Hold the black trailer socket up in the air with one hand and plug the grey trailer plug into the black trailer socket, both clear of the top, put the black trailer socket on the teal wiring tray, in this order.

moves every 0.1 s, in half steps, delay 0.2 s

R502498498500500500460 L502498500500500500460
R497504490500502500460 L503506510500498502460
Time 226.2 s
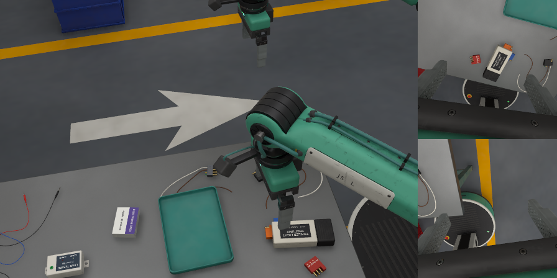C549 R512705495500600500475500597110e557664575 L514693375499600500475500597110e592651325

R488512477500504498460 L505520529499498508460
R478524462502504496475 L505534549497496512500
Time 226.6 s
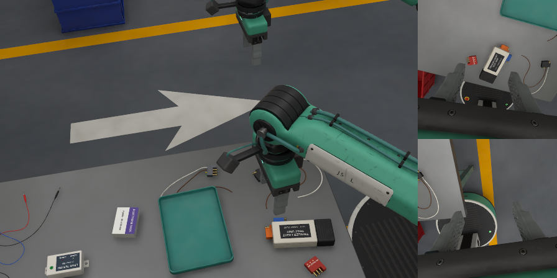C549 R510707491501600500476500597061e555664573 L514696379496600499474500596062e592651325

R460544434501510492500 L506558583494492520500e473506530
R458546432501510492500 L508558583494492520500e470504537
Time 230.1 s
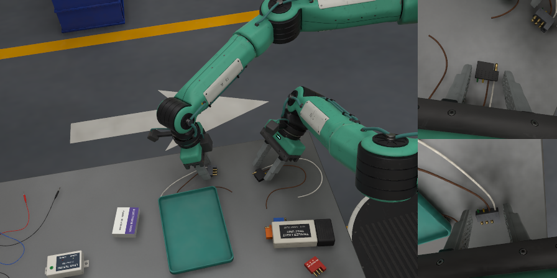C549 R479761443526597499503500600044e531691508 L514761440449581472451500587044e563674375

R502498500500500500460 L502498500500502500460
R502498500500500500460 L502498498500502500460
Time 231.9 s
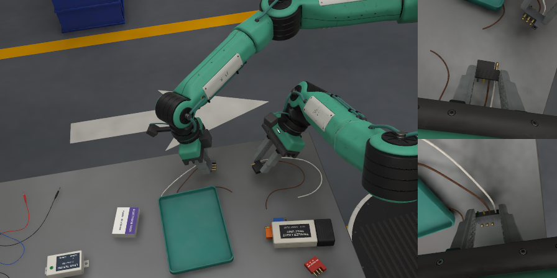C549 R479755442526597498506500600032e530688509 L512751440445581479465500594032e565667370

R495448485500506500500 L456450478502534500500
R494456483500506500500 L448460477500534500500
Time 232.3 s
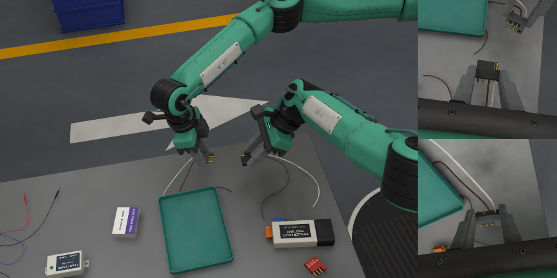C549 R477744440526596497511500599032e530682507 L504739436442581494489500599032e569659359

R495472485 L450486493502526502500e501510490
R497478488500502502500 L460492498500518500500
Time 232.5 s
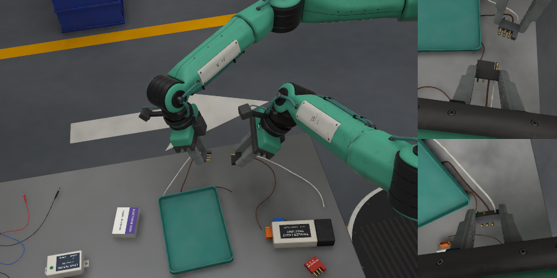C549 R476740438526596496514500599032e531680505 L498736434442581501502500600032e571659355

R497484492 L472496501500508500500
L488498503
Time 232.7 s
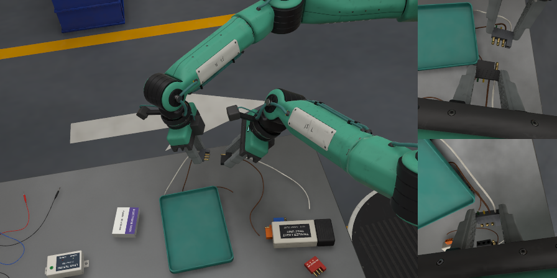C549 R476737436526596496515499599032e531679502 L492735433442581507512500599032e571659354

L498496502
R504496500
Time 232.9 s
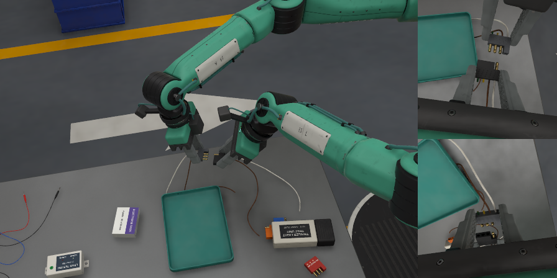C549 R475735435525597496516500599032e531678501 L489735433442581509516500599032e571661354

hold
hold
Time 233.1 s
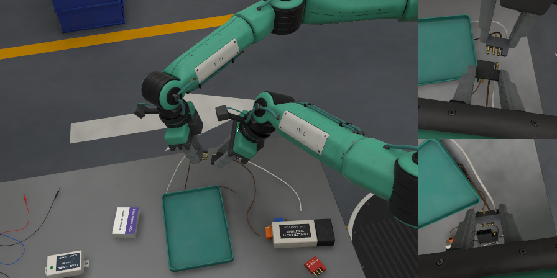C549 R475735435525597496516500599032e531678500 L488734433442581509516500599032e571661355

hold
hold
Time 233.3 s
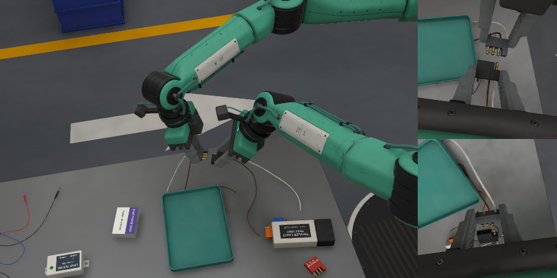C549 R475735435525597496516500599032e531678500 L488734433442581509516500599032e571661355

hold
hold
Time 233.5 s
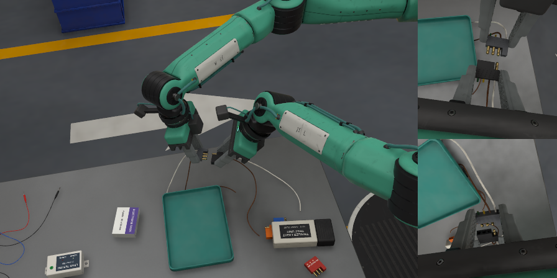C549 R475735435525597496516500599032e531678500 L488734433442581509516500599032e571661355

R507496491500500498500 L504500500500502500500
R511496485500498498500
R513496487
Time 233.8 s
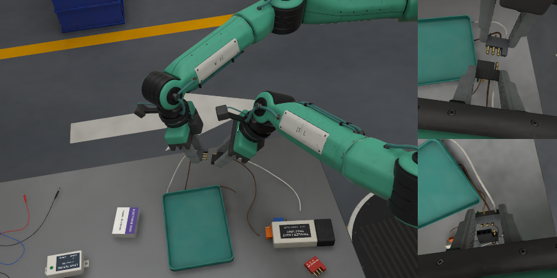C549 R475735435525597496516500599032e531678500 L488734433442581509515500599032e571661355

R513496495
R512496499 L502496500
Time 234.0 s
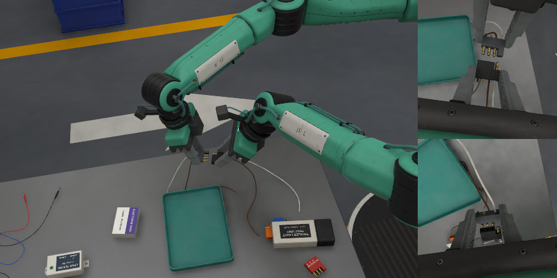C549 R476735434526596496515500599032e531678499 L488735433442581510516500599032e571661355

R512498501498500498500
R512498501
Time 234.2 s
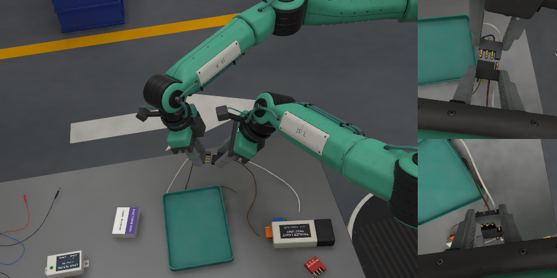C549 R477735433526596496515500599032e531678499 L488735433442581510516500599032e571661355

R514498501500500498500 L502498500500500502500
R518496500500502498500
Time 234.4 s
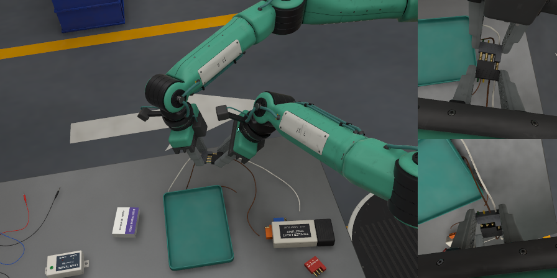C549 R478735433527596496515500599032e531678500 L488734433442581510516500599032e571661355

R522496498 L500498498502500504500
R518496496
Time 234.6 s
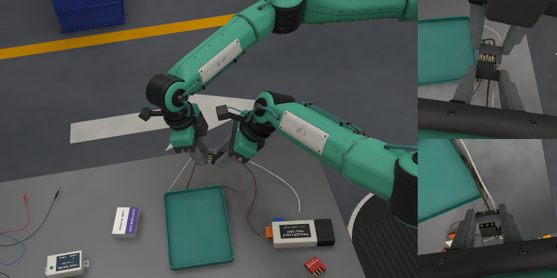C549 R478735433527596496515500599032e531678501 L488734433442581510516500599032e571661355

R515498495500500496500
L494500497500498502500
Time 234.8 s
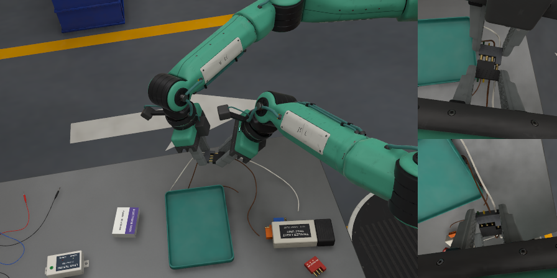C549 R479735433527596495516500599032e531678503 L489734434442581510517500599032e571661354

hold
R512496497 L494498499
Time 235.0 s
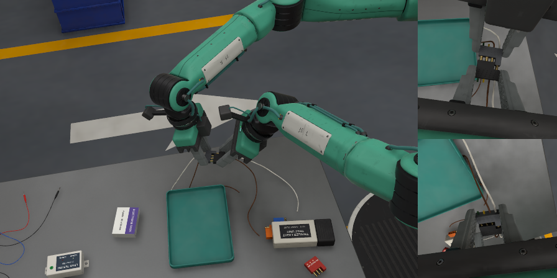C549 R480735433527596496517500599032e531678503 L489734433441580510517500599032e571661354

R518496496498498496500 L494498499500500504500
R527496491499496494500 L494498499501500506500
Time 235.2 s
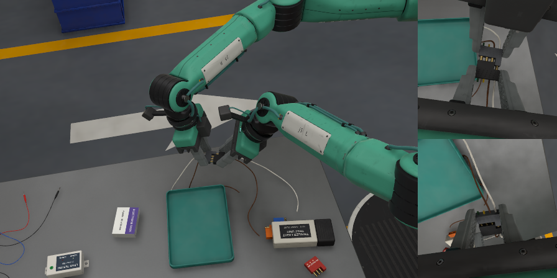C549 R480735433527596496517500599032e531678503 L489735433441581510516500599032e571661354

R533498489499494492500
R535496489 L490498499501500506500
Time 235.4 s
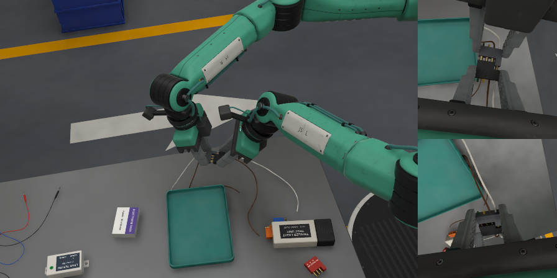C549 R480735433527596495517500599032e531678504 L489734433441580510516500599032e571661354

R537498489497496490500 L486498499501500508500
R537498487
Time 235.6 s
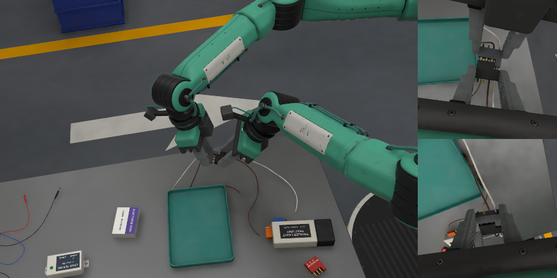C549 R481735433527596496516500599032e531678504 L490735433441580510516500599032e571660354

R533498489
R525498490
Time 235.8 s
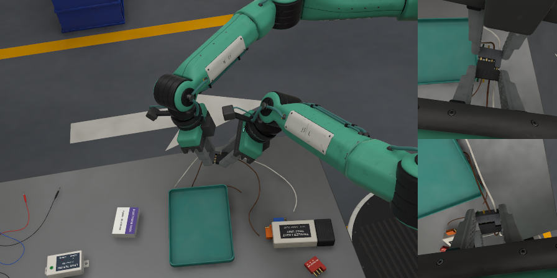C549 R483735433527596496516500599032e531678505 L491735433441580510516500599032e571660353

R509498493498498496500 L480496500502500504500
R494498495500498498500 L482496500500500500500
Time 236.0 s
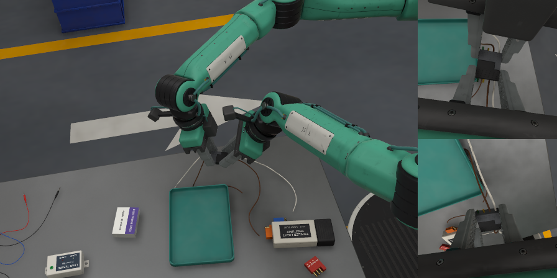C549 R484735433528596495516500599032e531678506 L491735433441580510516500599032e571660353

R488498499500498500500 L486496501500500498500
R488500501502500504500 L492498501500500498500
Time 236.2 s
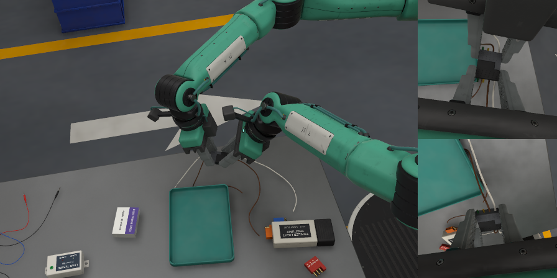C549 R483735432528596495515500599032e531678505 L490735433441580510516500599032e571660353

R492498501
R496498502 L504496500500500498500
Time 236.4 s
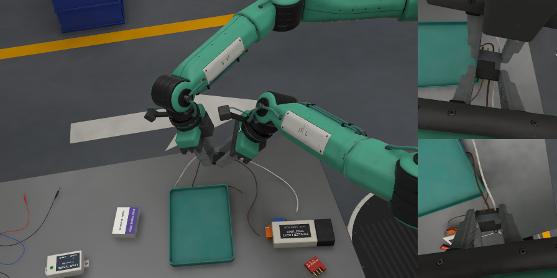C549 R482735432529596496515500599032e531678503 L489734433442581509516500599032e571661354

hold
hold
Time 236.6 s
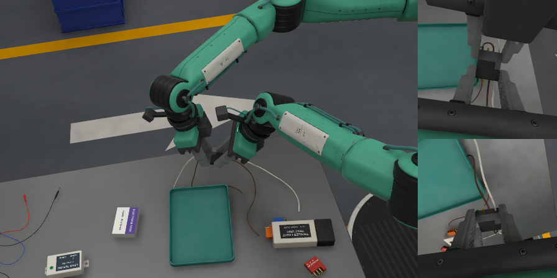C549 R481735432528596496515500599032e531678502 L488735433441581510516500599032e571661355

R502500500500500504520
R506500501500500504524 L508498501
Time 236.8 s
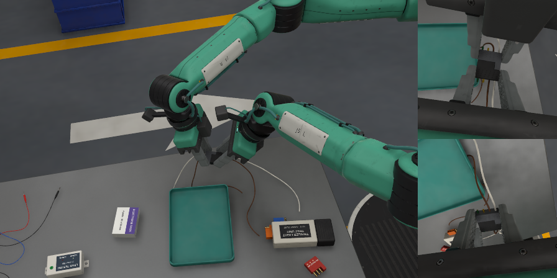C549 R480735432528596496515500599032e531678502 L487734433442581510516500599032e571661355

R506498501
hold
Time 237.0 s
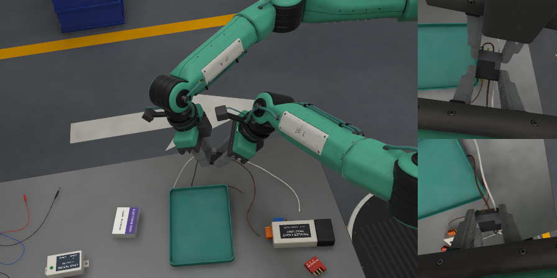C549 R481735432527596496515500599035e531678502 L488735433442581510516500599032e571661355

hold
R500496500
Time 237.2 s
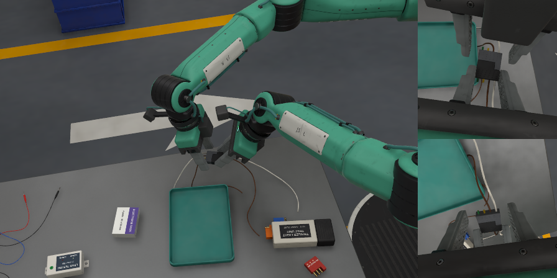C549 R481735432527596496515500599056e531678503 L488734433442581510516500599032e571661355

R492490503 L501500494
R483484508 L497502488
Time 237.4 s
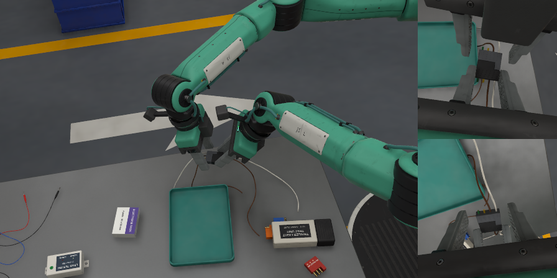C549 R481735432526596496515500599056e531678503 L488734433442581510516500599032e571661355

R484474519 L496504478e503504490
R491466527 L493508465e505504484
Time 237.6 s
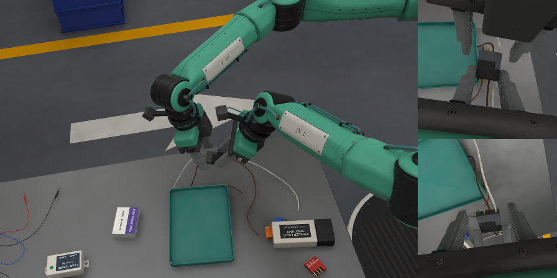C549 R480734433526596496515500599056e531678503 L488735433442581510516500599032e571661354

R507464535 L487516447
R523466536 L483528430
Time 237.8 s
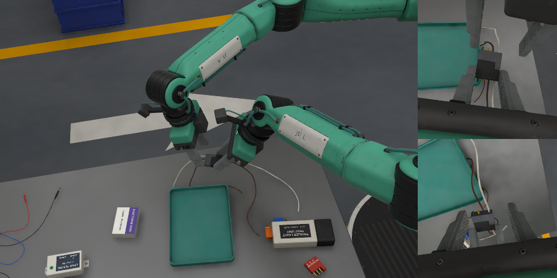C549 R478732434526596496515500599056e531677502 L487735431442581510516500599032e571661353

R529472533 L479542422
R530480527 L481550424e509538465
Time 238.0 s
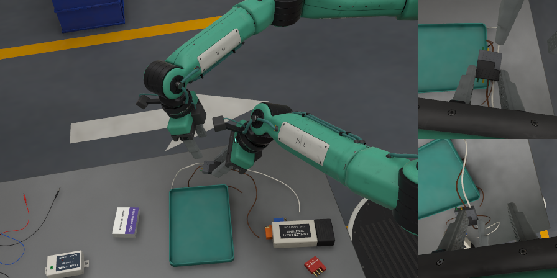C549 R477729437526596496515500599056e531675506 L486736427442581510516500599032e572662350

R526484523 L484558436500500502500e504536478
R522486518 L488560453
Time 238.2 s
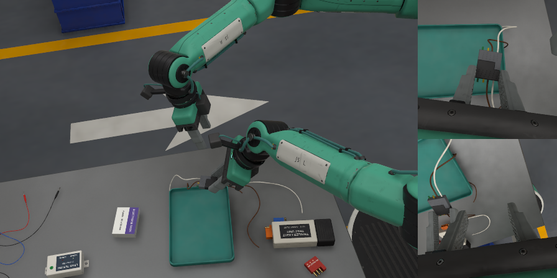C549 R481725442526597496515500599056e531673513 L483742417442581510516500599032e574666345

R517490514 L495556471
R511492509 L498546484
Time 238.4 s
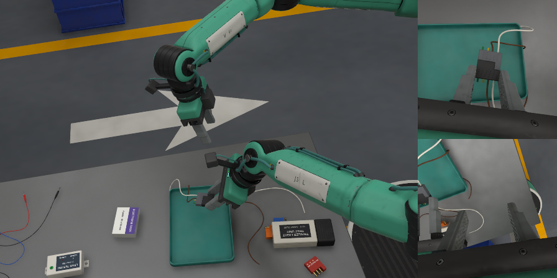C549 R483724444526597496515500599056e531672517 L481748410442581510516500599032e574669342

L501536492
L502524498
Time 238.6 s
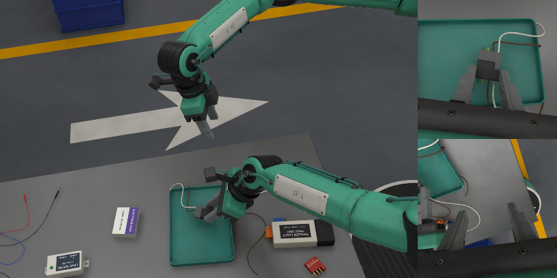C549 R485723446526597496515500599056e532671520 L480754406442581510516500599032e575673341

R504498500
L502500500
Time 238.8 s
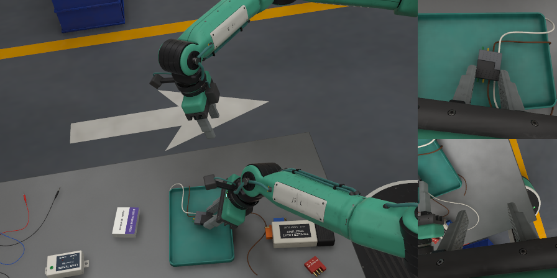C549 R485722446526596496515500599056e532671520 L480759406442581510516500599032e574676341

hold
hold
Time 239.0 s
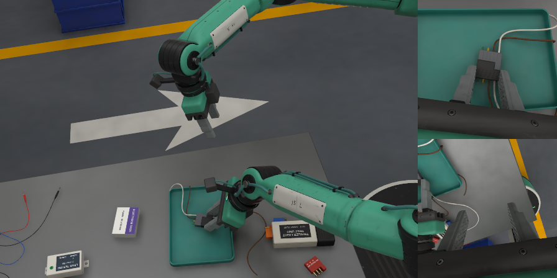C549 R485722446526596496515500599056e532671520 L480760406442581510516500599032e574677341

L502498498500500500520
hold
hold
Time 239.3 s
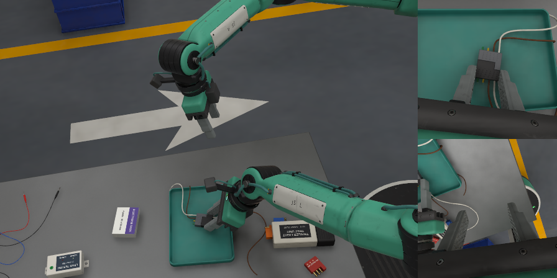C549 R485722446526596496515500599056e532671521 L480760406442581510516500599032e574677341

hold
L502488500
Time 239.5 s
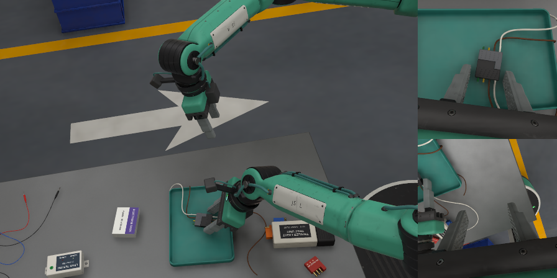C549 R485722446526596496515500599056e532671521 L480760405442581510516500599052e574677341

L502472500
L502452500e504472498
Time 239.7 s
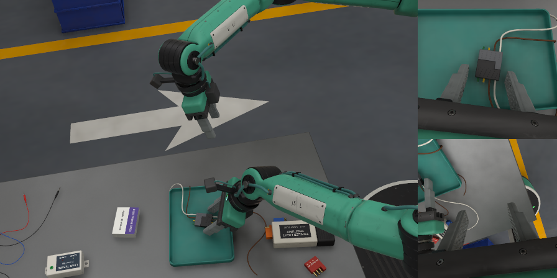C549 R485722446526596496515500599056e532671521 L480760405442581510516500599052e574677341

L504438500e504466498
L504434502e506468497
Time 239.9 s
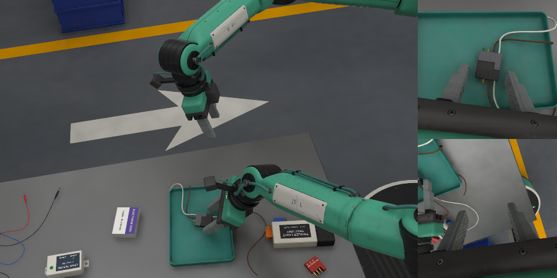C549 R485722446526596496515500599056e532671521 L480758405442581510516500599052e574676341

R502498500 L502436500e506472497
L500442500e504470502
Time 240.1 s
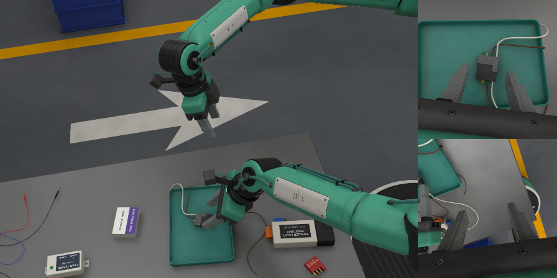C549 R485722446526596496515500599056e532671520 L480751405442581510516500599052e575671340

L502452500e504478500
L504470500e502490500
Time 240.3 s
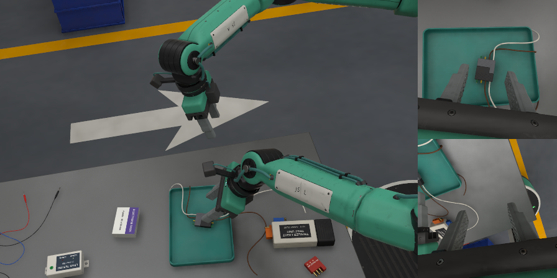C549 R485722446526596496515500599056e532671520 L480745405442581510516500599052e576668340

L502484498
hold
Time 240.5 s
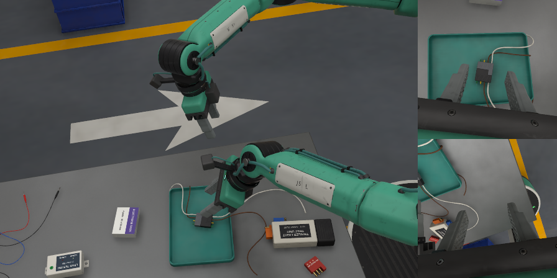C549 R485722446526596496515500599056e532671520 L480739406442581509516500599052e577665340

L502498500
hold
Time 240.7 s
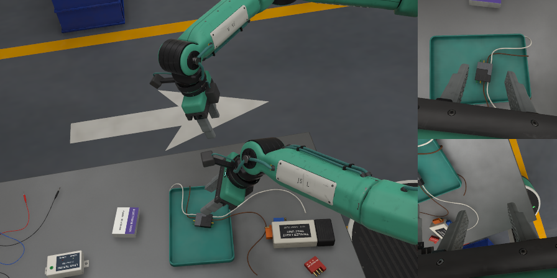C549 R485722446526596496515500599056e532671520 L480738405442581509516500599052e577664339

hold
hold
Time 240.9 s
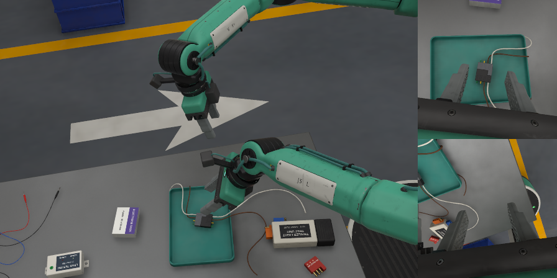C549 R485722446526596496515500599056e532671520 L480738405442581509516500599052e577664339

hold
hold
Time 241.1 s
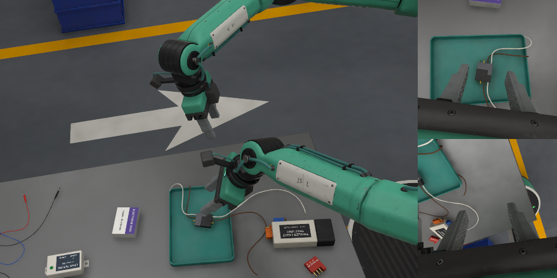C549 R485722446526596496515500599056e532671520 L480738405442581509516500599052e577664339

hold
hold
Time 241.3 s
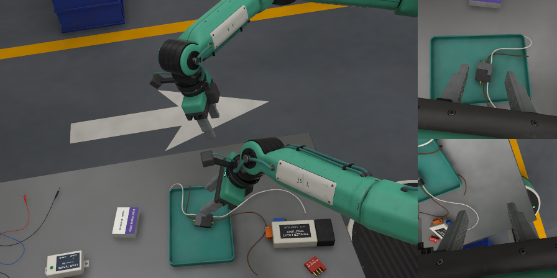C549 R485722446526596496515500599056e532671520 L480738405442581509516500599052e577664339

hold
hold
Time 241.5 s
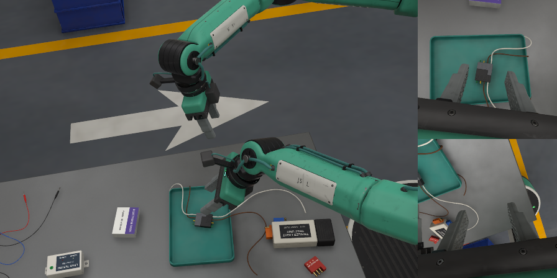C549 R485722446526596496515500599056e532671520 L480738405442581509516500599052e577664339

done
